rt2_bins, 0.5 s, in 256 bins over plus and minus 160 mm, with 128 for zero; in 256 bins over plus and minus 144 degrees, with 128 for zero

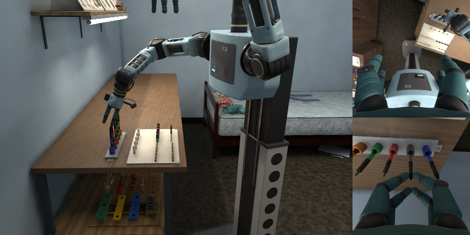R 533 -270 142, 38 -10 -92, 25 97 0, 5, tips 18 -11 131, 19 10 131, -19 8 131, -19 -7 131. L 348 17 620, 0 0 -100, 0 -100 0, 112, tips 19 66 131, 19 -66 131, -19 -66 131, -19 66 131. Base. Camera 635 983 614, -30 -89 -35, -95 32 0

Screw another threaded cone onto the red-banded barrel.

0 69 126 146 128 128 172 220 128 125 128 128 131 128 128 132 128 128 122 128 128 128 128 128 128 128 0 128 128 128 128 128 128 128 128 128 128 128 128 128 128 128
